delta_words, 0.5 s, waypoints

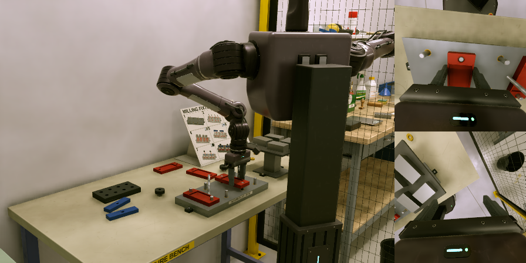R 563 389 1829, 0 100 0, 95 0 31, 110. L 169 591 1521, 0 100 0, -69 0 -73, 59. Base. Camera 1500, 0 25 97, 100 -1 0

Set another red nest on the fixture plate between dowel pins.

R right 0 L right 1 down 12 tipaway 0 close 10 B500500500
